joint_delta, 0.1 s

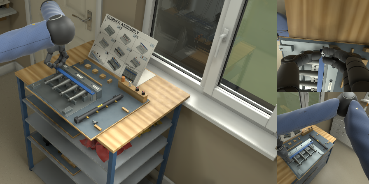R joints -13 110 2 106 -74 15 157, 564 -705 984, -1 1 -100, 70 -72 -1, 2, tips 0 -15 159, 15 9 160, -15 10 160. Torso joints 669. Base. Camera -1074 -880 2131, 77 -15 -62, -10 -99 12

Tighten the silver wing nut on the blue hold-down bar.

R504492503501493491568498t500520485i500484490m500484489 B500500500
